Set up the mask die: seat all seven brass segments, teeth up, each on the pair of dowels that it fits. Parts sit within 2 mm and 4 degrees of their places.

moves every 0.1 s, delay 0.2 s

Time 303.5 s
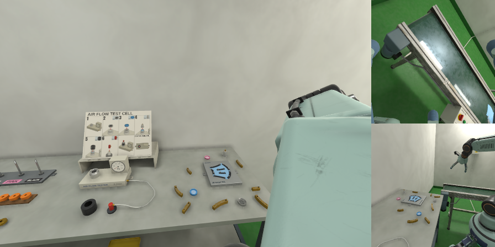C520 R609555326574563521543477413142t500418647i571541647m429541647e508523245 E458520

hold
B500498496
B501494487
B502489474
B503483461
B504477450
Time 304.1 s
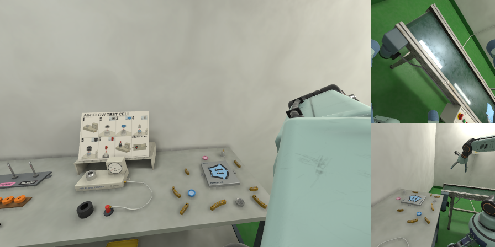C520 R609555326574563521544477413142t500418647i571541647m429541647e508523245 E458520

B504473442
B504471435
B504469429
B504467426
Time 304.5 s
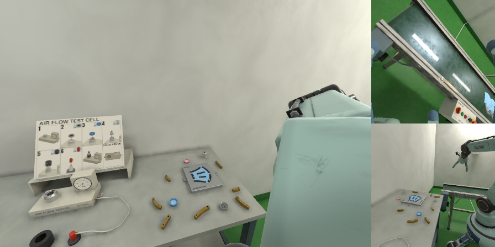C520 R609555326574564521544477413142t500418647i571541647m429541647e508523243 E458520

B504466425
B504467428
B504470432
B504473438
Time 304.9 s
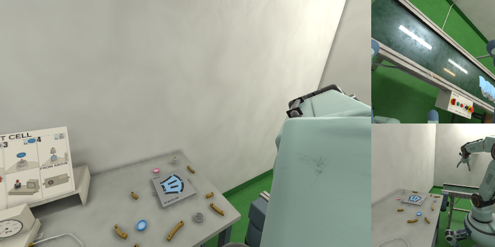C520 R609555326574564521544477413142t500418647i571541647m429541647e508523245 E458520

B504477447
B503481457
B502486469
B501492482
